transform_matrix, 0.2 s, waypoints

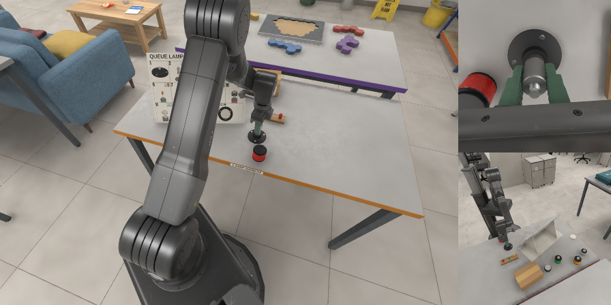R 310 -517 60, 0 0 -100, 47 -88 0, 26. Base. Head -37 54. Camera -111 -47 734, 47 -35 -81, -60 -80 0
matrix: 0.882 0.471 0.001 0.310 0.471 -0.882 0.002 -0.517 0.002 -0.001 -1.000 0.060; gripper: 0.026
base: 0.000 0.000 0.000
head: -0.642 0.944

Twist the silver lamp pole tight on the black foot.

matrix: 0.981 0.193 0.001 0.310 0.193 -0.981 0.003 -0.517 0.002 -0.002 -1.000 0.060; gripper: 0.000
